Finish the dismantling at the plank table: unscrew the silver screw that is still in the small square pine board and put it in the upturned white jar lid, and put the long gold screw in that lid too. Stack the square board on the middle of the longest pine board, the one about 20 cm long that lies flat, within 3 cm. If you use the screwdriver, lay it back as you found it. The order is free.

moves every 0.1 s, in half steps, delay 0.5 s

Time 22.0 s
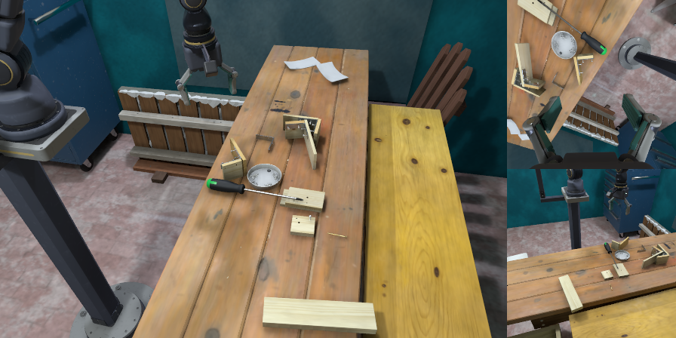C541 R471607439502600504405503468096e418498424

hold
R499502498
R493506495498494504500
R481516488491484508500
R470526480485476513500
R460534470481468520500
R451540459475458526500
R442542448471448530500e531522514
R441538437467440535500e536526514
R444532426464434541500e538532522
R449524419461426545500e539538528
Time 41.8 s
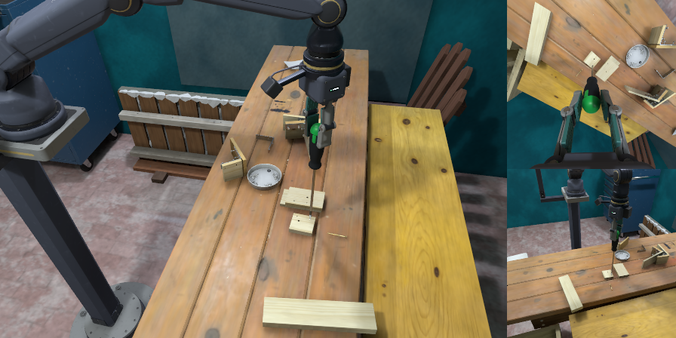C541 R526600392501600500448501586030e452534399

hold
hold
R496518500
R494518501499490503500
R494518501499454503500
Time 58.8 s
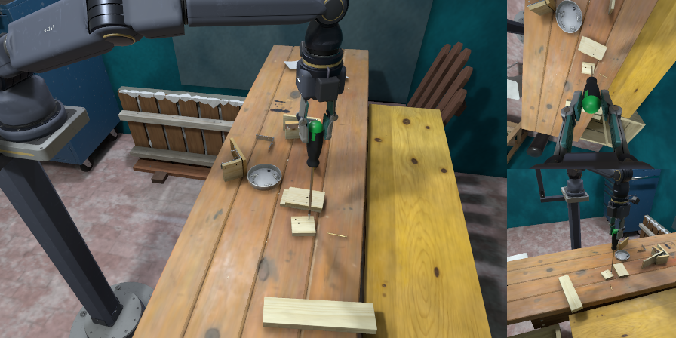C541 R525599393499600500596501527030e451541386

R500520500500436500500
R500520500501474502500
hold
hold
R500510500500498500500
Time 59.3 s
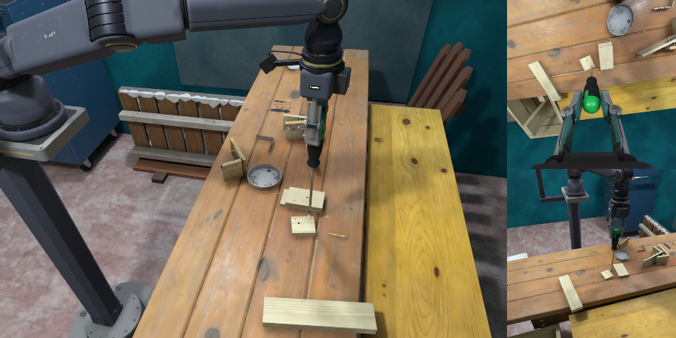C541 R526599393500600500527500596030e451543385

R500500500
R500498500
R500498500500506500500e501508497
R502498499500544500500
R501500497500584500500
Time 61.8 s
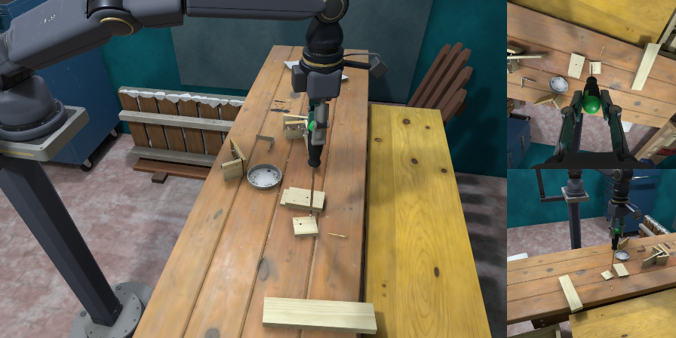C541 R526599393500600500498500400030e451538390

R500498500499606498500e499494503
R500500500500606500500
R500500500500606500500
R500498500500606500500
R500498500500604500500
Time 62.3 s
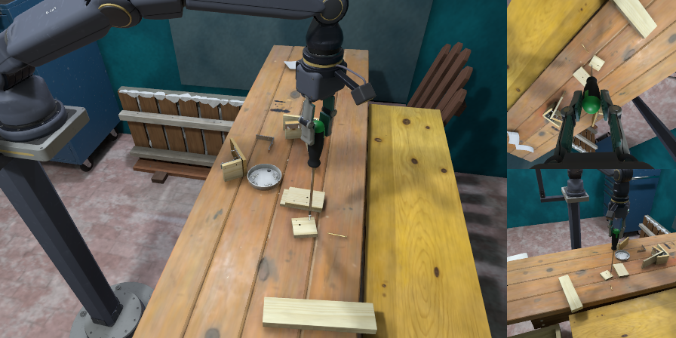C541 R526599393500600500414500449030e452536393

R500500500500606500500
R500500500499606498500
R500502500499598498500
R498510501500560500500
R498518501500512500500
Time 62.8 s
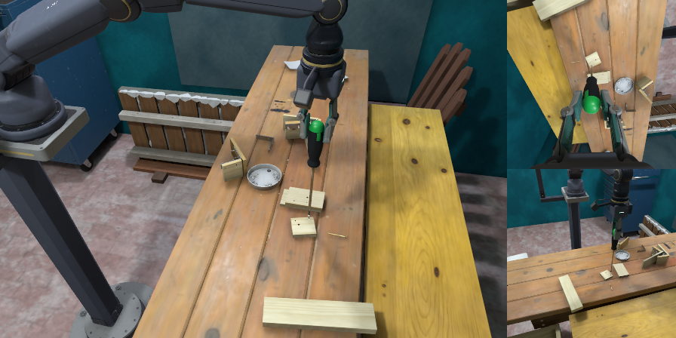C541 R526599393500600500411500546030e452535395

R498520501500458500500e500506484
R498520501501414502500
R497520499501396502500
R497520499501392502500
R497520499499390503500
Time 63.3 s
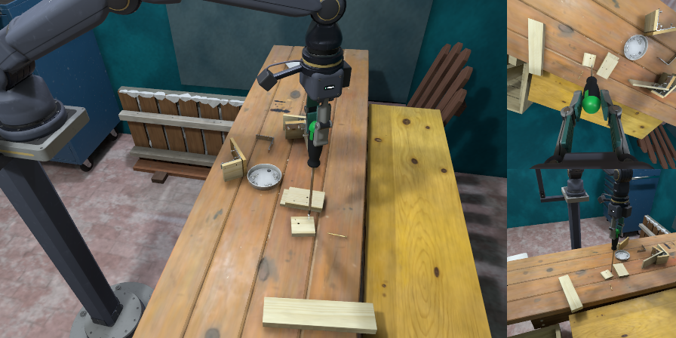C541 R526599393500600500478500597030e452533399

R499520498498390501500
R498520497498390501500
R499520498498390501500
R500520500498392501500e501514481
R499520498498392501500
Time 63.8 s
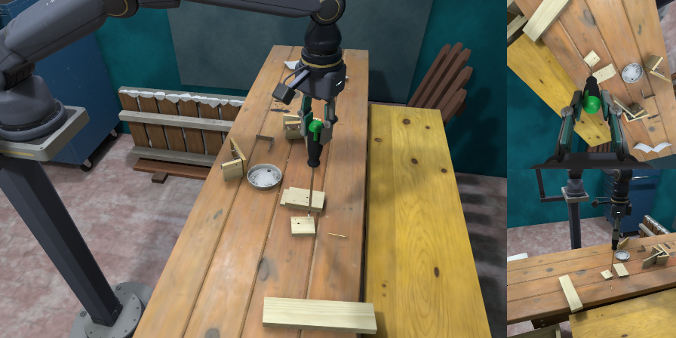C541 R526599393501600500419500559030e451534395

R499520498500390500500
R499520498500390500500
R500520500498390501500
R498520501498390501500
R497520499499390503500
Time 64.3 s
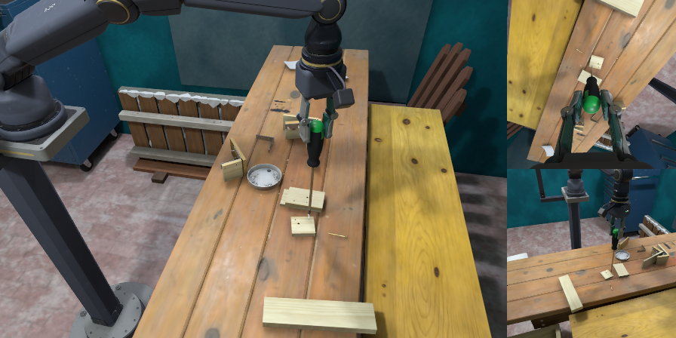C541 R526599393500600500407500463030e451535393

R499520498499390503500
R499520498498390501500e503520485
R498520497498392501500
R498520497498392501500
R500520496498390501500
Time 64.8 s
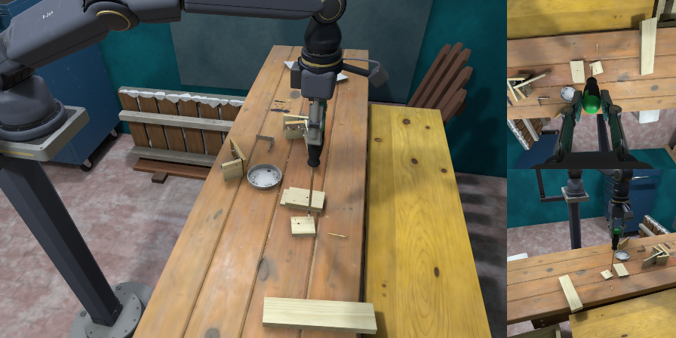C541 R526599393501600500482500402030e451537390

R501520497497390499500
R501520497497390499500
R501520497497390499500e501516486
R501520497499390498500
R502520499499390498500
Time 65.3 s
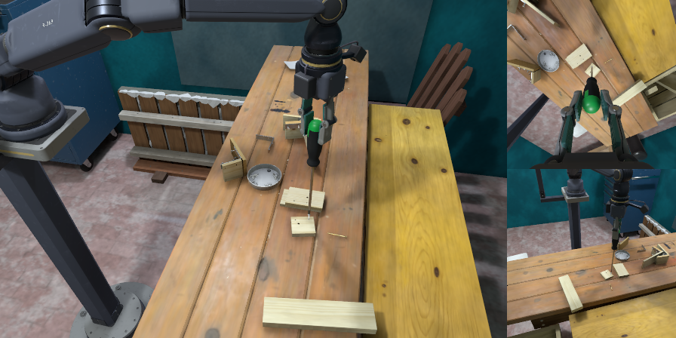C541 R525599393500600501574501433030e451539387

R502520499499390498500
R502520499501392497500
R502520499502392499500
R503520501502390499500e501520486
R503520501502396499500
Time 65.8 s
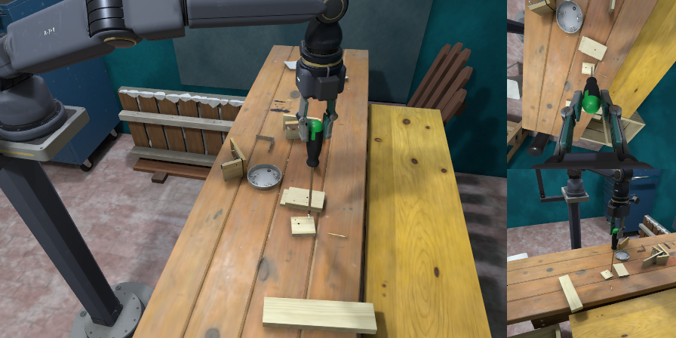C541 R525599393499600500596501528030e451542386

R500520500502434499500
hold
hold
hold
R501510497
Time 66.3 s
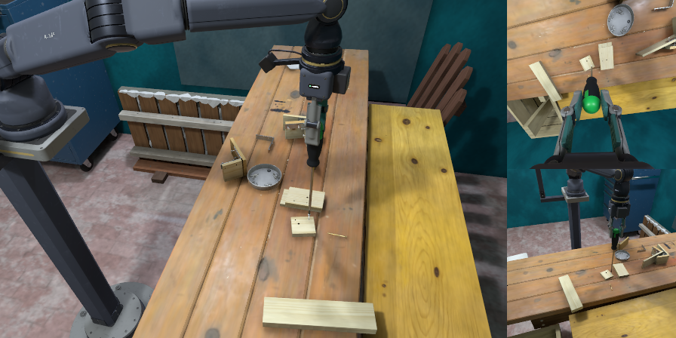C541 R525599393500600499528501596030e451543385

R501500497
R499498498
R500498500500506500500
R502498499500544500500
R500498500501584502500
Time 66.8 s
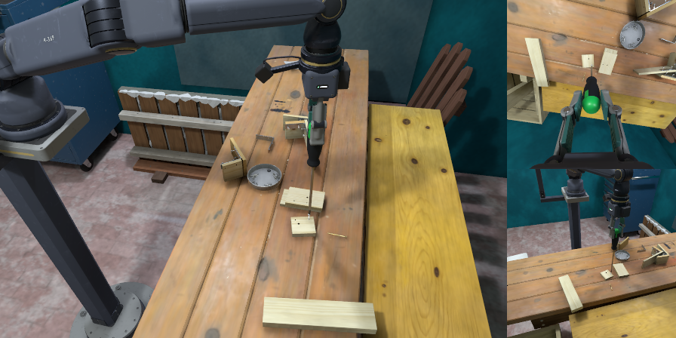C541 R526599393501600499500501600030e451543384

R500498500500602500500
R500500500500604500500e498496501
R500500500500604500500e500498500
R500500500500606500500e499496503
R500498500500606500500
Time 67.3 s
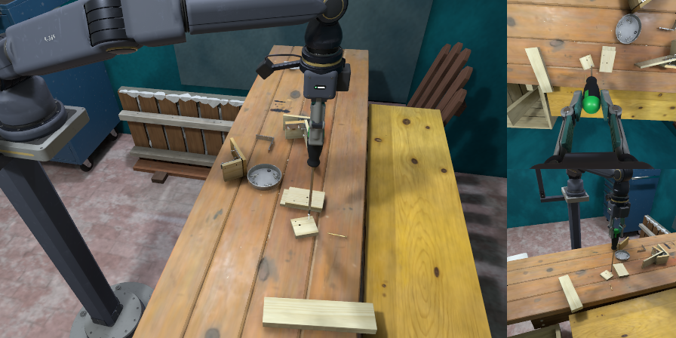C541 R526599393500600500523500597030e451543384

R500498500500606500500
R502500499500606500500
R500500500500604500500
R500498500500606500500
R500498500500606500500
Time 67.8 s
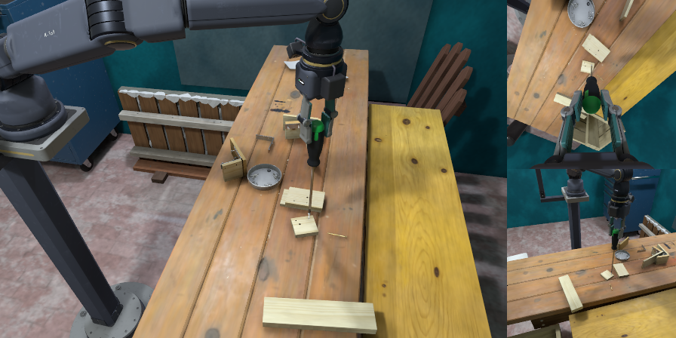C541 R526599393500600500595500533030e451542386

R500500500500606500500e498496501
R500500500500604500500
R499500498500604500500
R500500500500606500500
R501500502500606500500
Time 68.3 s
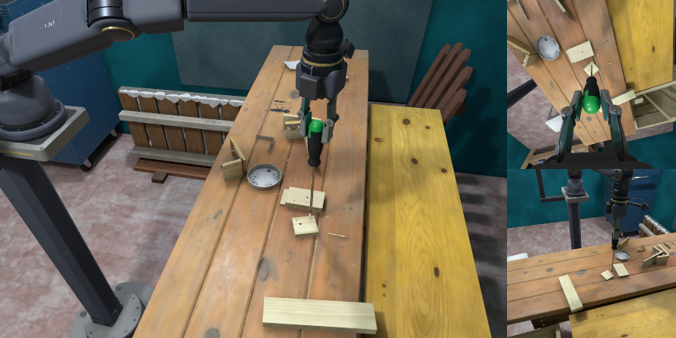C541 R526599393500600500577500437030e451540388

R500498500500606500500
R499498498500606500500e498494504
R500500500500604500500e499494503
R500500500500606500500e500494507
R500498500500606500500e501492509
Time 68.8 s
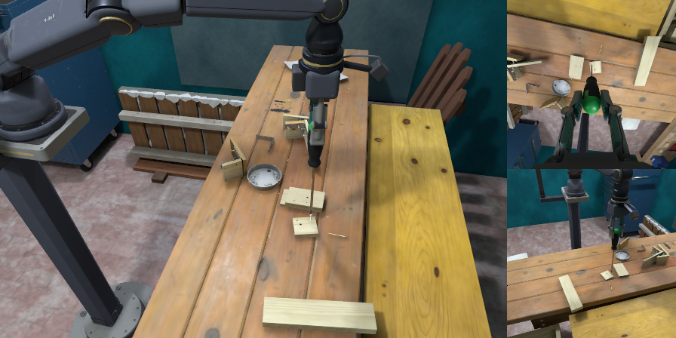C541 R526599393500600500488500401030e451538390

R500500500500606500500e500494507
R500500500500604500500
R500500500500604500500
R500498500500606500500
R500498500500606500500
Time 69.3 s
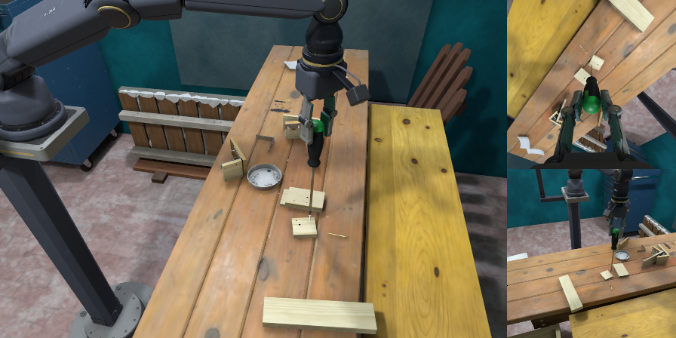C541 R526599393500600500409500458030e451536392

R501500502499606498500
R500500500499606498500
R498500501500598500500
R498510501500560500500e502502499
R498518501500512500500
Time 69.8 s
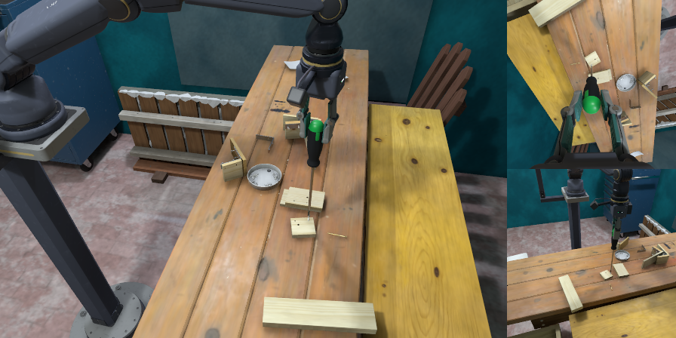C541 R526599393500600500416500555030e451535395

R498520501500458500500
R498520501501414502500
R499520498501394502500
R497520499501392502500
R497520499498392501500
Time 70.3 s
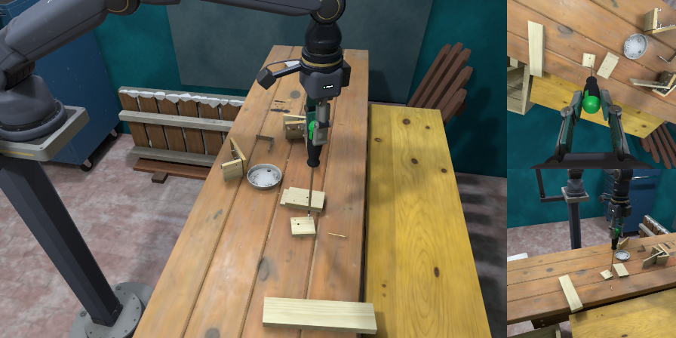C541 R526599393500600499478501598030e451533397

R499520498498390501500
R501520497498390501500e502516480
R499520498498390501500
R500520500500390500500
R500520500500390500500
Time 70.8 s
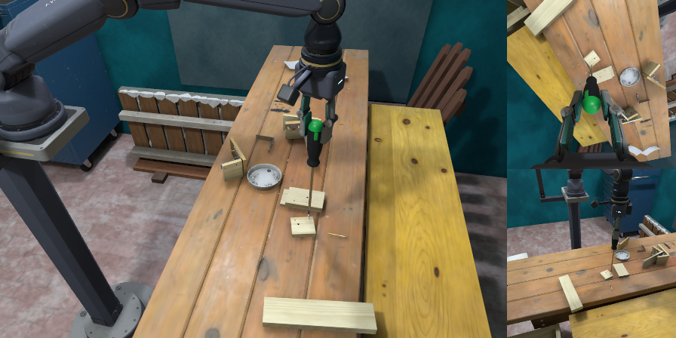C541 R525599393500600500414500551030e451534395

R500520500500390500500
R499520498500390500500
R500520500500392500500
R500520500500392500500e502516483
R500520500500390500500e501518481
